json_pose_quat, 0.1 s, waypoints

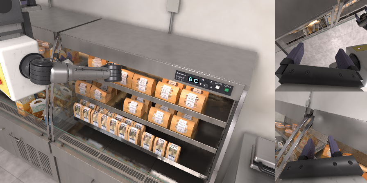R 357 72 1456, 64 71 30, 53 -69 49, 42. L 288 357 1738, 14 -1 -99, -38 -92 -4, 94. Base. Camera -369 -1125 2065, 66 52 -54, 65 -76 6
{"right": {"position": [0.357, 0.072, 1.456], "rotation": [0.119, -0.454, -0.377, -0.798], "gripper": 0.042}, "left": {"position": [0.288, 0.357, 1.738], "rotation": [0.007, -0.978, 0.196, -0.072], "gripper": 0.094}, "base": [0.000, 0.000, 0.000]}

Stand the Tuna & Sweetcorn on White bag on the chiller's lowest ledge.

{"right": {"position": [0.357, 0.072, 1.431], "rotation": [0.116, -0.450, -0.384, -0.798]}, "left": {"position": [0.288, 0.357, 1.713], "rotation": [0.008, -0.978, 0.196, -0.071]}, "base": [0.000, 0.001, 0.000]}
